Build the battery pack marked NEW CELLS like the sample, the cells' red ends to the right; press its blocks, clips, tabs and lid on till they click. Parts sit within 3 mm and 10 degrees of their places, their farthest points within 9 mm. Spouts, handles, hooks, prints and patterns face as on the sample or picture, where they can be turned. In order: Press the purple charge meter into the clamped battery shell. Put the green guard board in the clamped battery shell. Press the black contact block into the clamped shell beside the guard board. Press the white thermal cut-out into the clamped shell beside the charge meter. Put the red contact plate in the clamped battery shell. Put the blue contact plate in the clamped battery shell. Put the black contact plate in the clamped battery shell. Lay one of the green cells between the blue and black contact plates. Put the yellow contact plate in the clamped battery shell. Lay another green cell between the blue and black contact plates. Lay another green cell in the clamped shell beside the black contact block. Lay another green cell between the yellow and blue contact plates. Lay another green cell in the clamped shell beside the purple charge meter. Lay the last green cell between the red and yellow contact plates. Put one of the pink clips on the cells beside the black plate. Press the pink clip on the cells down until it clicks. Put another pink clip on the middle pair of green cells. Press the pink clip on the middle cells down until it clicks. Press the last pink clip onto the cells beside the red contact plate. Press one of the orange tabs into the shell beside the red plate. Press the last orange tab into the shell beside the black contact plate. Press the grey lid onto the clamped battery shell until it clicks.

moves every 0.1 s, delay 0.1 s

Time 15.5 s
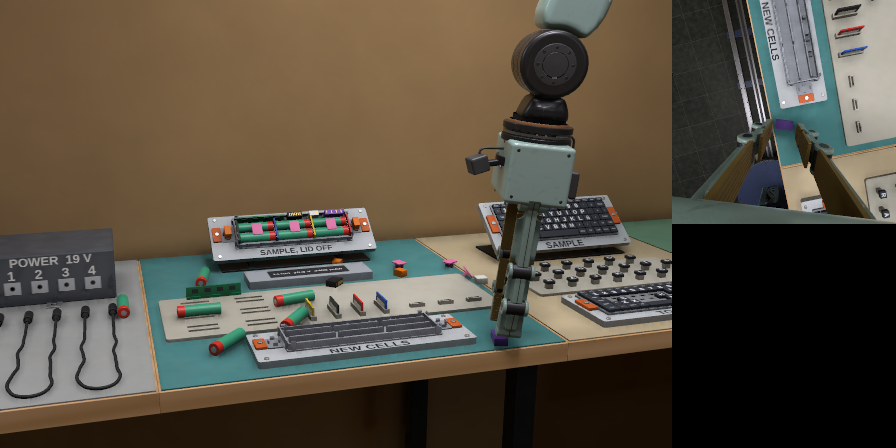C514 R557599506490599501505500600047e614408502

R500507500
hold
hold
hold
R500500500500500500485
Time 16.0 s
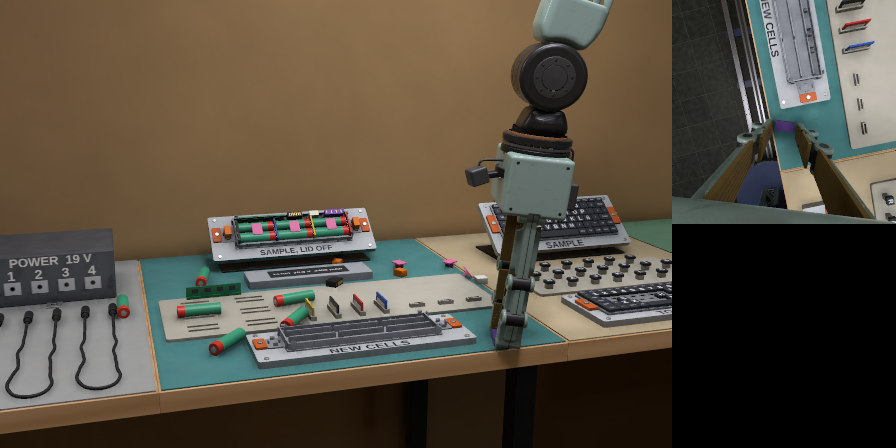C514 R557601506490599501505500600047e612409503

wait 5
R500500500500500500495
hold
hold
R500494500500499500500
R499489500500497498500
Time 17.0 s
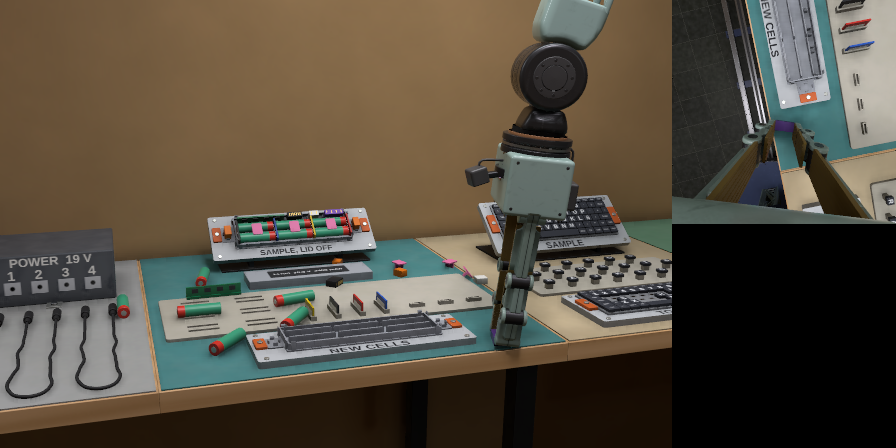C514 R557601506490599501505500600035e613408502

R498488501500490490500
R495492503501482481500
R494495504503477474500
R494497504506475472500
R494499503510472472500
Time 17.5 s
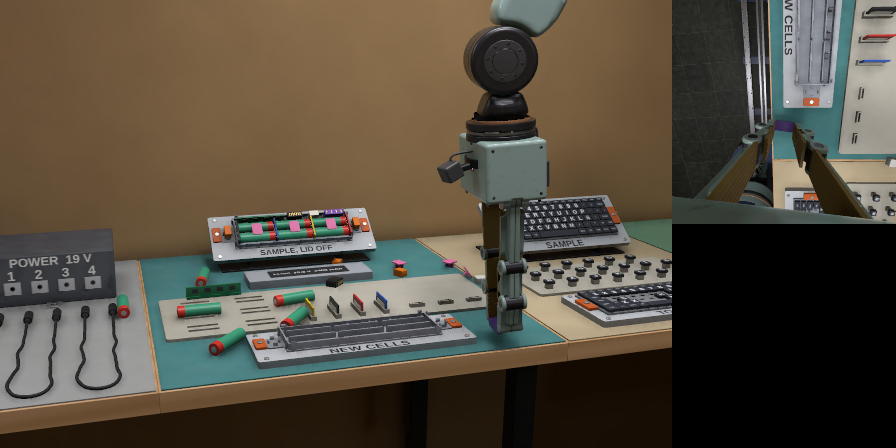C514 R555596507521598505473501596035e602415500

R495501503514470471500
R496503502518469471500
R497506502522468472500
R498506502525468476500
R499506502526469480500
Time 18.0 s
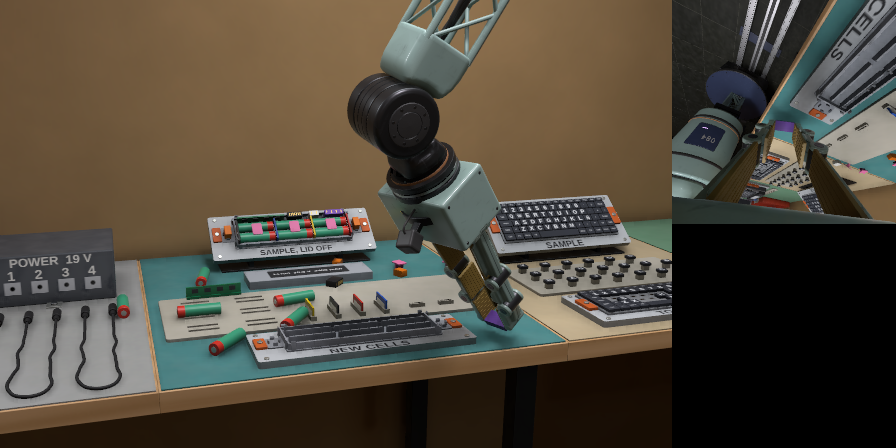C514 R553597509549570552426501568035e577439476

R500506502524472484500
R500507503520478489500
R500507503513486494500
R501508502506494497500
R500507500
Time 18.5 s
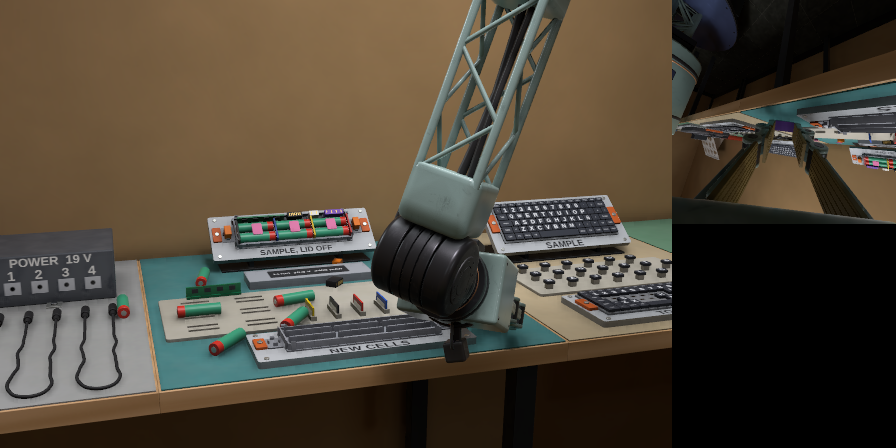C514 R553600510537543583409500541035e568457455

R500504500499500500500
R500501500499500500500
hold
hold
R500500500500500500510
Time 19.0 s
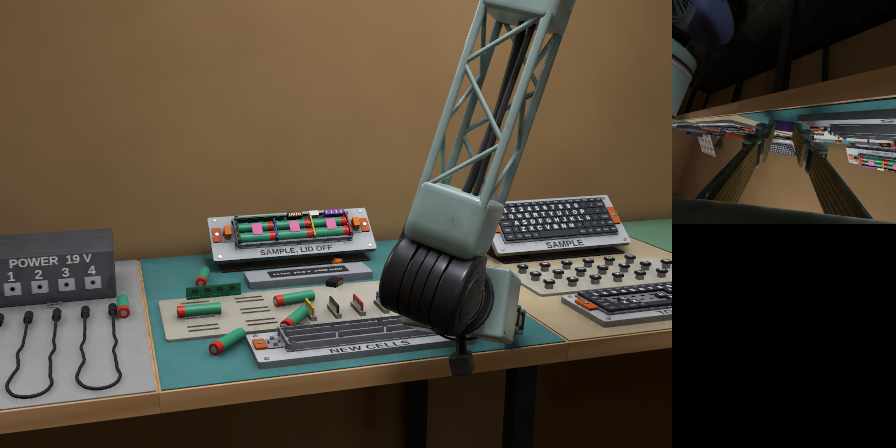C514 R553602510537542583409500540035e568458455

hold
hold
hold
hold
hold
R500497500496500502500
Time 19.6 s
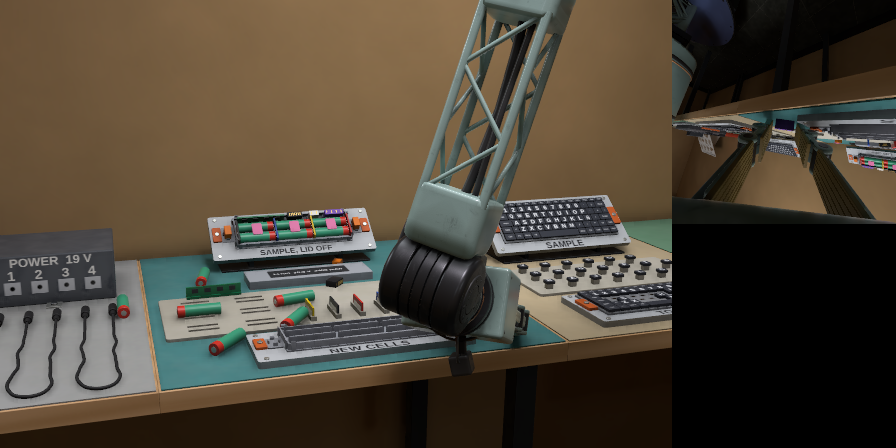C514 R553602510537543583408500540045e568458455

R500495501490500504500
R502491502484500507500
R502491503480500509500
R502490503477501511500
R501491504475501511500
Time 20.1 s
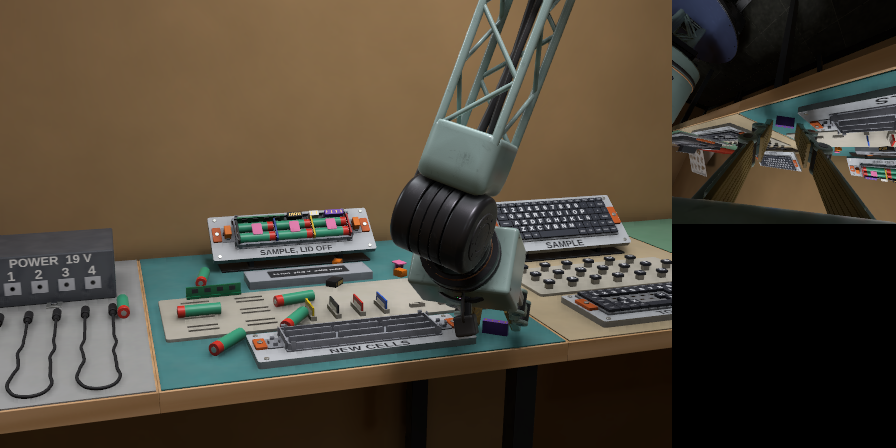C514 R554598511531564571408500540045e582436467

R502491504474501511500
R502491504474500511500
R501492504474502512500
R501493504473505512500
R500494504475510512500
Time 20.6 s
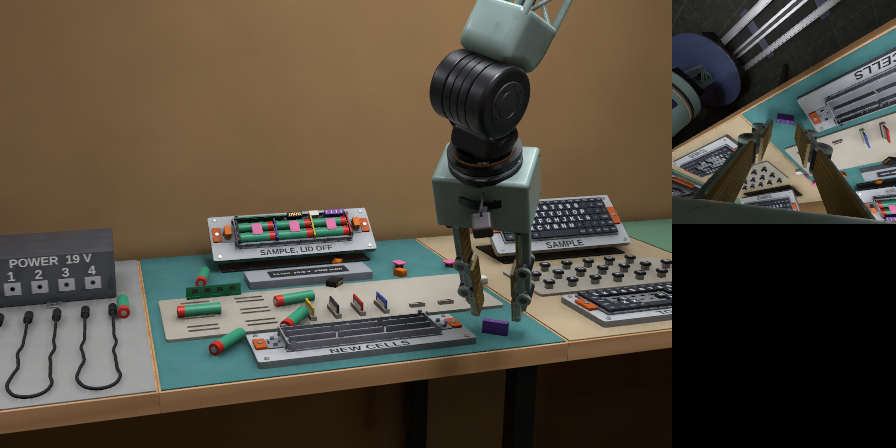C514 R555594513515593535409500541045e605413491

R499496504483524511500
R498498502490537508500
R498500500494542505500
R499500500495543504500
R500501500497543504500
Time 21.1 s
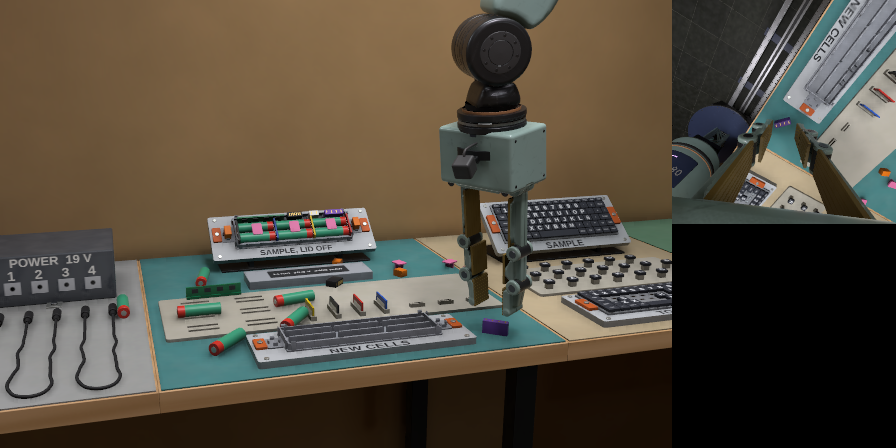C514 R554592514508599507445499583045e611409504

R500501501498543504500
R500500500499542505500
R500500500500540505500
R501500499500534504500
R500502499500527503500
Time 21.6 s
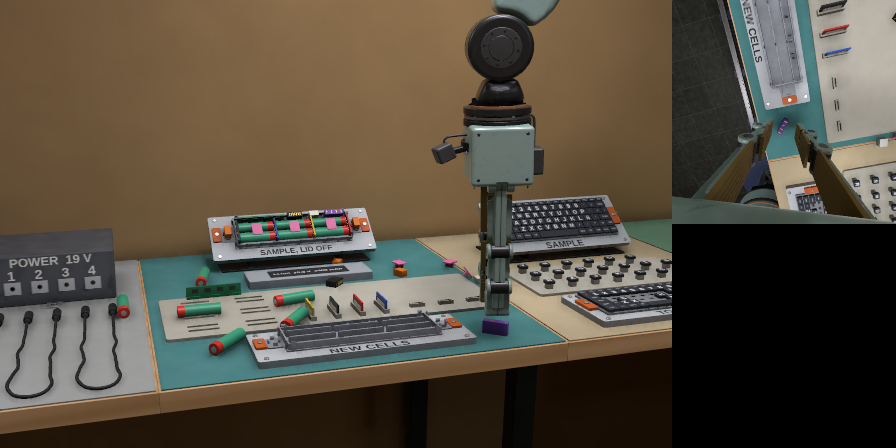C514 R554593514502600500519500598045e614408507

R500503499500517502500
R499504499500508500500
R500503500
R500501500500500500500
hold
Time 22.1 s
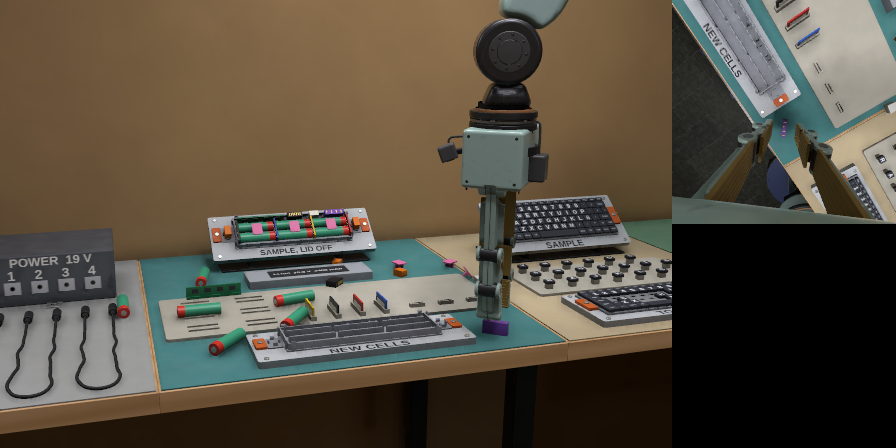C514 R554594514500600500540500592045e614408507

hold
hold
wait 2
R500506500500500500477
R500512500
R500515500
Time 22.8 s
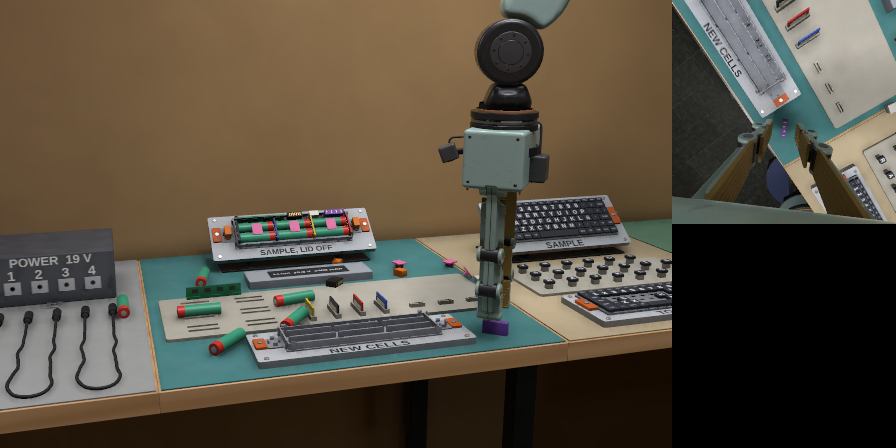C514 R554597514500600500540500592039e612409507

R500513500
hold
R500502500
hold
hold
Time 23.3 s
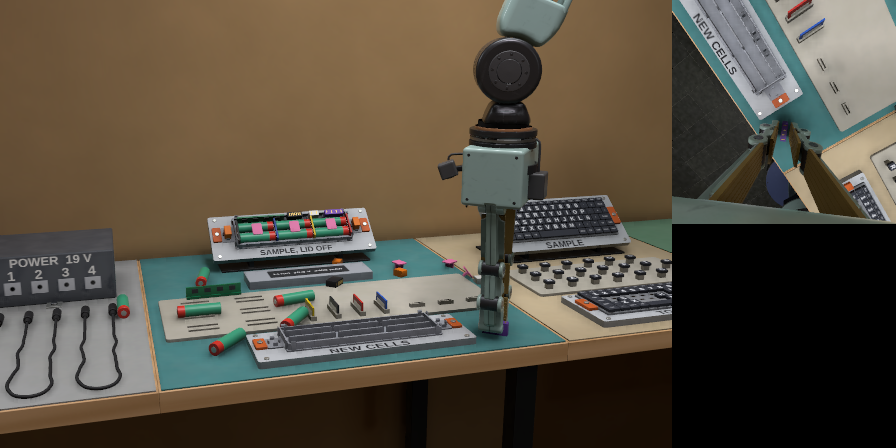C514 R554600514500600500540500592022e609411507

R500500500500500500478
hold
hold
hold
hold
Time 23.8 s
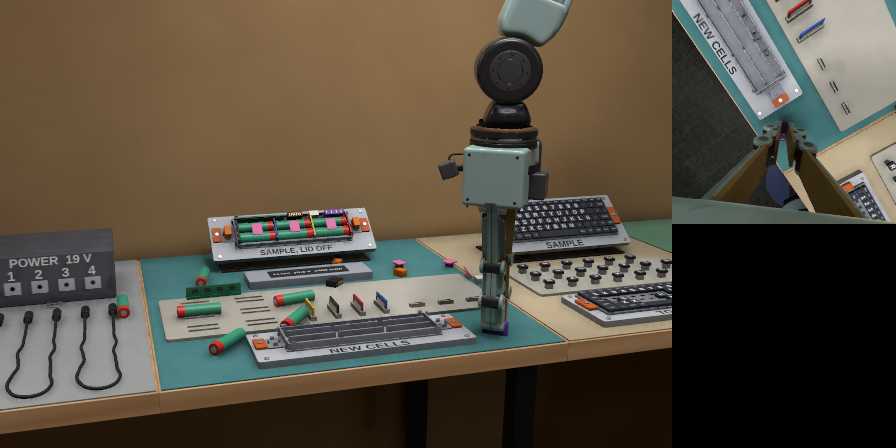C514 R554600514500600500540500592010e609411507

hold
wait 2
R499494500
R498488501500499500500
R490480501500492500500
R481477502500484499500
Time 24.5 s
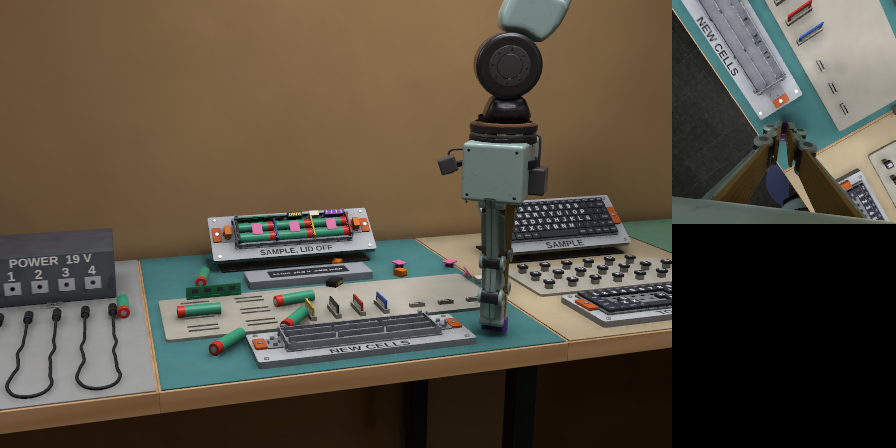C514 R553597514499600500538500592009e612409507

R469481503500477499500
R460490505500472500500
R456498505500471500500
R457501505500472501500
R463503504501478502500
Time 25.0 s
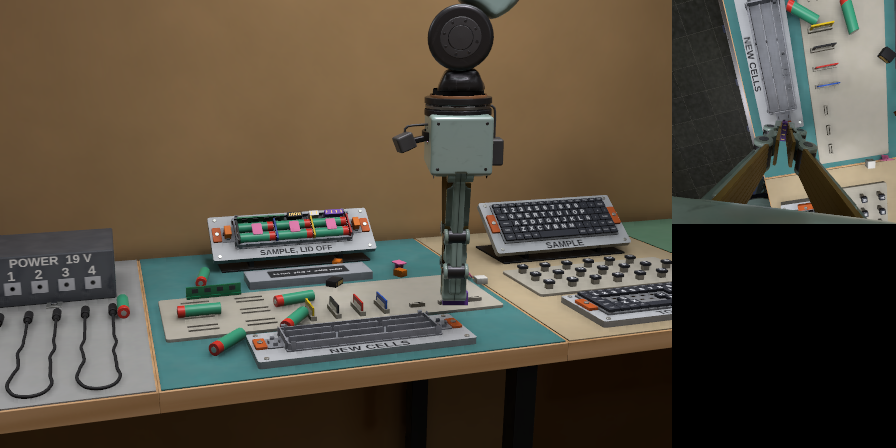C514 R535590516502600500493501600009e605413508

R470505503501484502500
R481508502500491502500
R491509501500496502500
R498505500
hold
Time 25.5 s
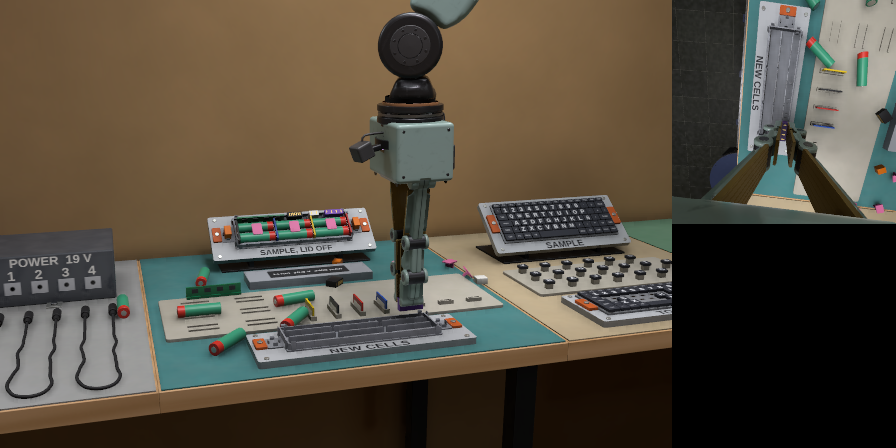C514 R524593517501600500472500596009e599418508

hold
hold
hold
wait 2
R500502500
R500503500500499500500
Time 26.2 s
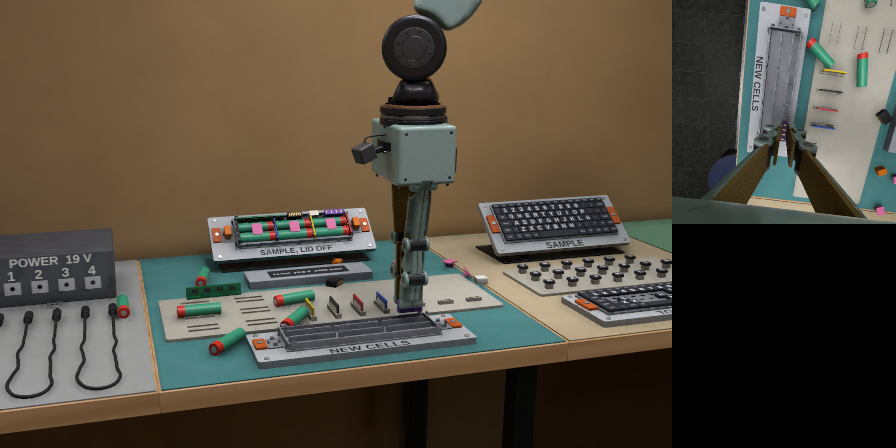C514 R524593517500600500473500596009e599418508

R500505500
R500506500
R499505501
R499503502
R500508502
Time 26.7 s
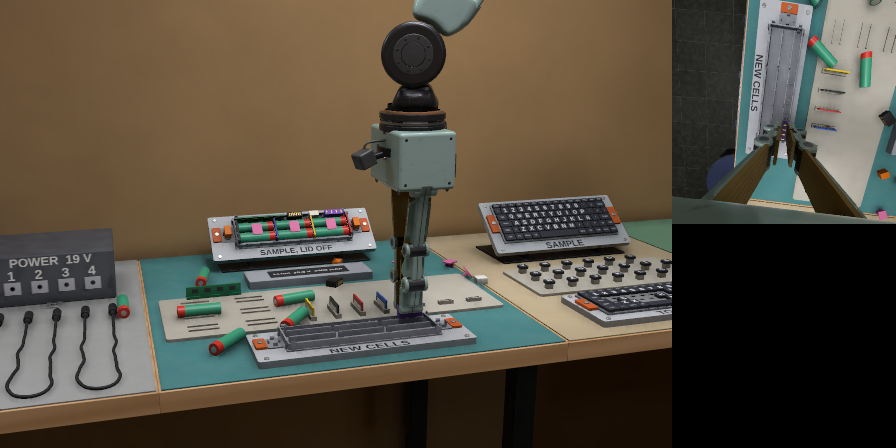C514 R524595517500600500472500596009e597419509

R500511500
R500508500
R500505500
R500503500
R500500500
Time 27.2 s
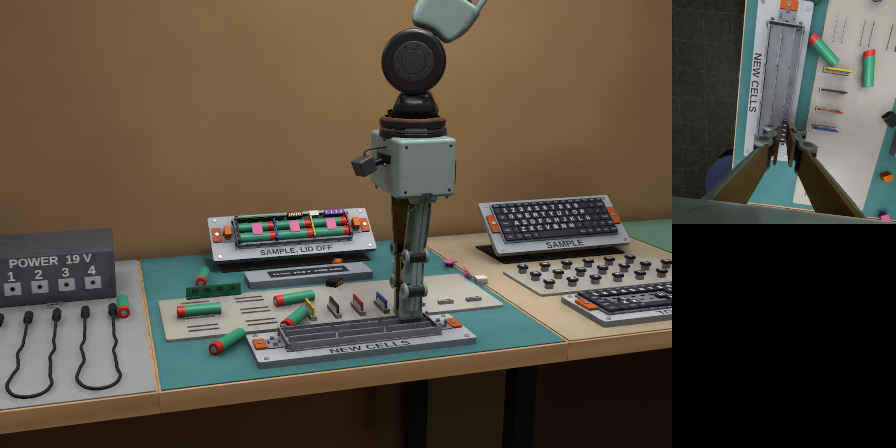C514 R524597517500600500472500596009e596420509

hold
hold
R500500500500500500510
R500500500500500500509
hold
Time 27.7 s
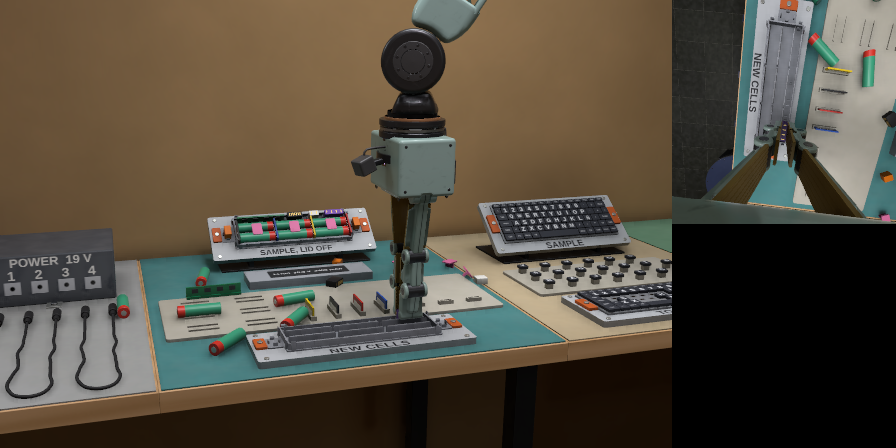C514 R524597517500600500472500596015e596420509

hold
hold
hold
R500493500
R497486501
R483482508
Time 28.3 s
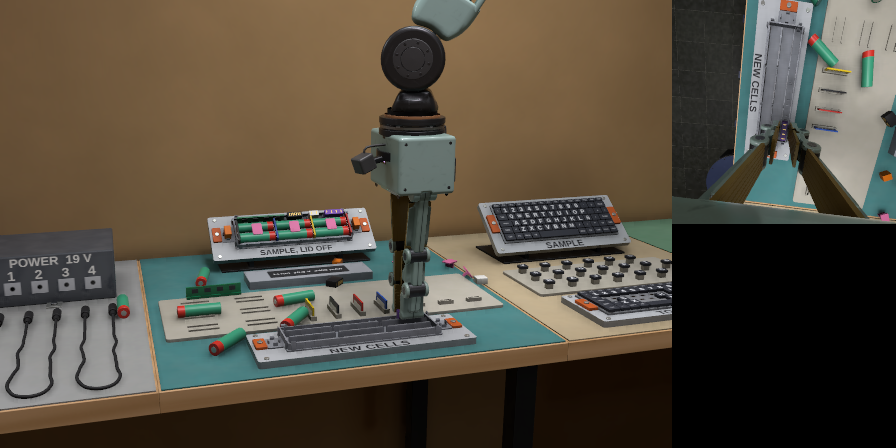C514 R523594517499600500472500596019e598418509

R467485515
R455491521
R448496524
R445500525500499500500
R444501525
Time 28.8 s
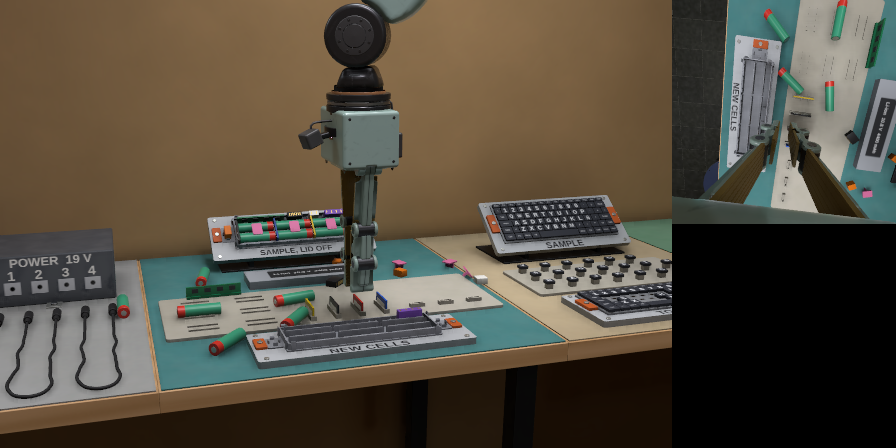C514 R500589527501600499471501596019e588428514

R444501526
R444502526501499502500
R444502525
R444502525
R445502525
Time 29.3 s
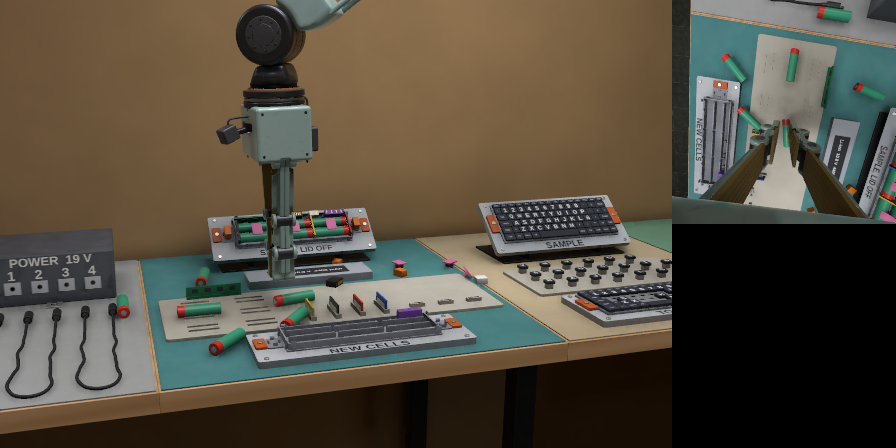C514 R468589542502600499470502595019e571448522

R447503524
R454505521501499503500
R463508517
R476509511
R487509506
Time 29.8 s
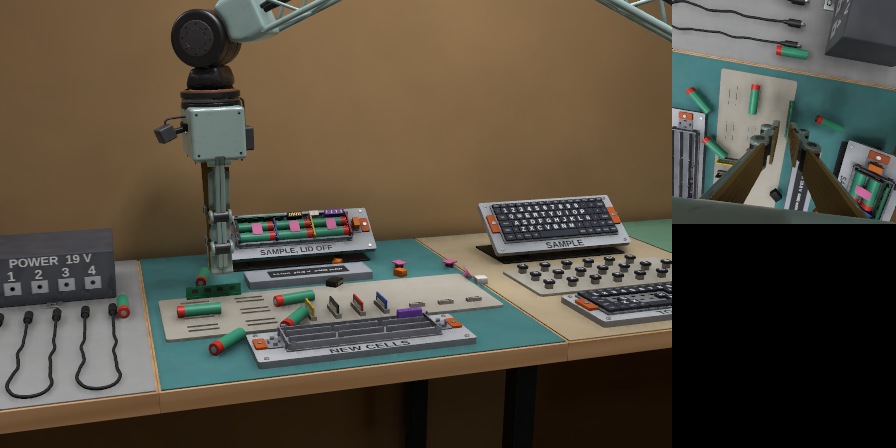C514 R450591550502600499469501595019e558469527

R496506502
hold
hold
hold
hold
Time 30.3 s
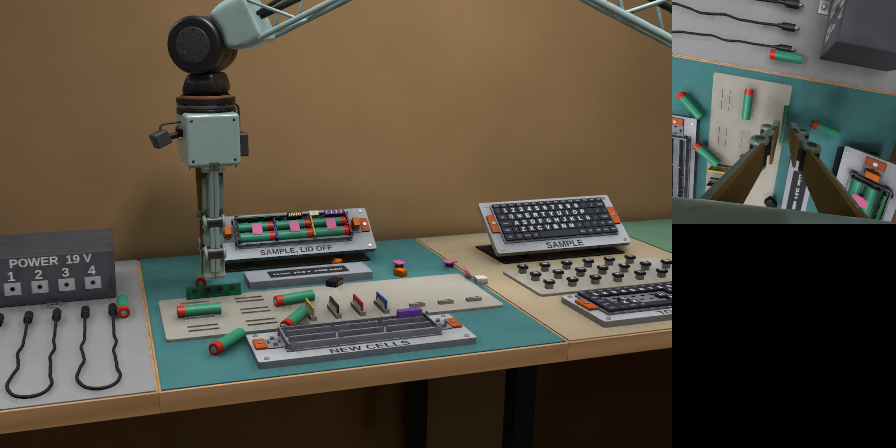C514 R449593551500600500469500595019e557469527

hold
hold
R500506500500500500497
R500512500
R500515500
R500512500
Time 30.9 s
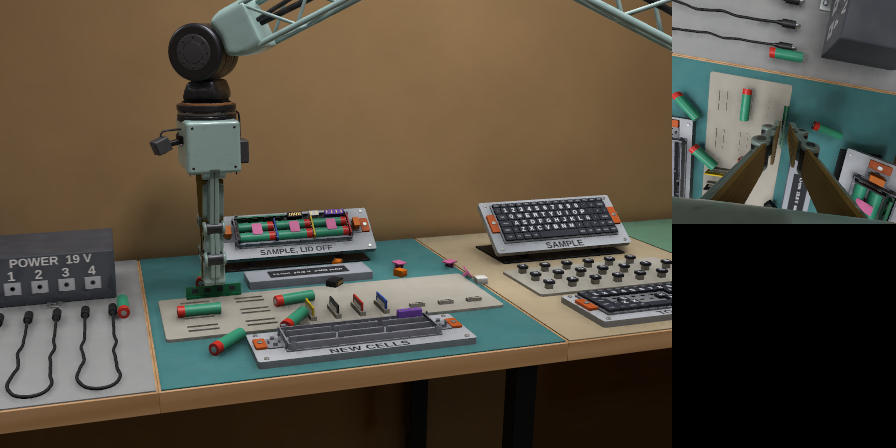C514 R449597551500600500469500595016e557470527

R500507500
hold
hold
hold
R500500500500501500484
hold
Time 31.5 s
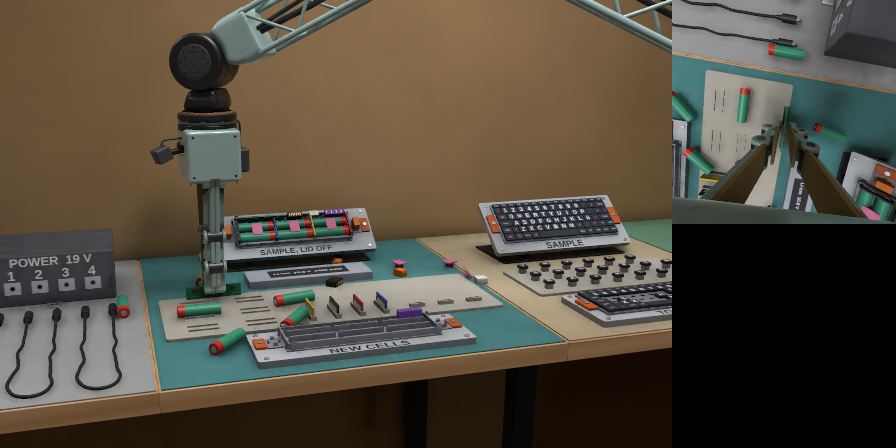C514 R449599551500600500470500595016e556471527

R500500500500500500500
hold
hold
hold
hold
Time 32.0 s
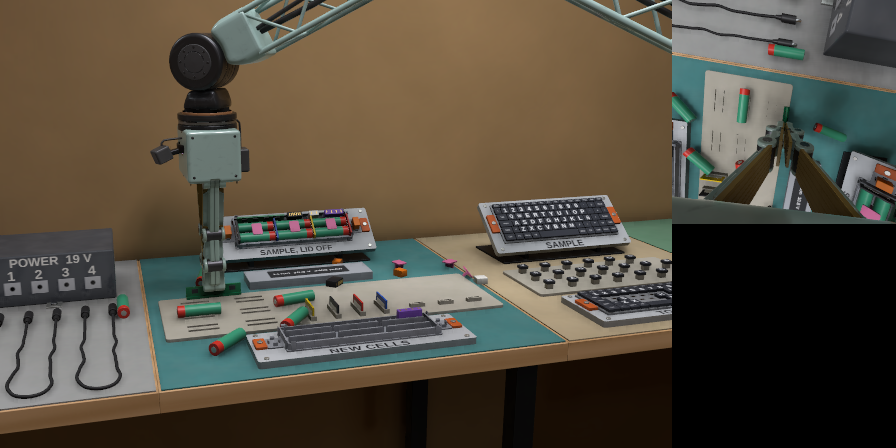C514 R449599551500600500470500595001e556471527

hold
R500494500
R502488498
R510481490
R518480481
R528483470
R535490463500501499500
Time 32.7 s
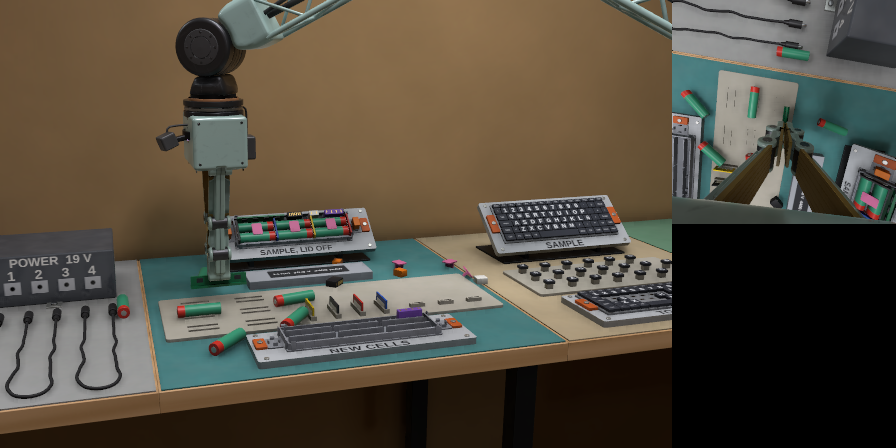C514 R454591545499600500470499595001e563458523

R538496460
R538498461
R538500460
R538500461499501498500
R537501461
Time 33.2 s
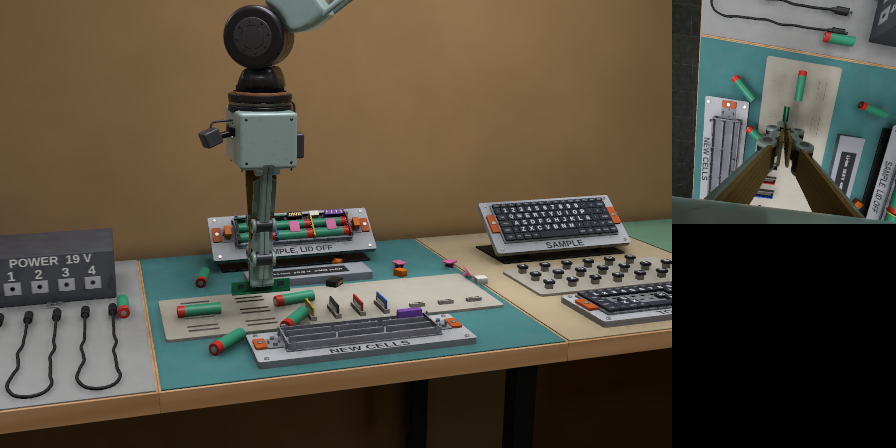C514 R474590524498600501471499596001e576440511

R535501464
R529503469
R523505476
R514507486
R506507494
